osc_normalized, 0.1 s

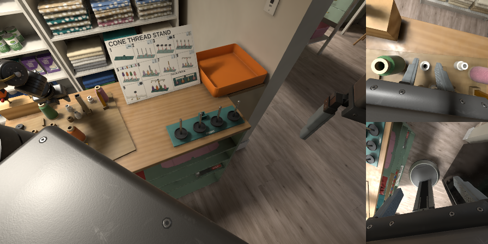R 362 -136 1269, 0 0 -100, 0 -100 0, 110. L 313 790 940, 30 36 -88, 78 -63 0, 36. Base. Head 29 54. Camera 113 36 1523, 51 29 -81, 49 -87 0

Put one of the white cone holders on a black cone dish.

[0.000, 0.000, 0.000, 0.000, 0.000, 0.000, -1.00, 0.001, 0.001, -0.042, 0.000, 0.000, 0.000, 0.35, 0.000, 0.000, 0.000, 0.000, 0.000]
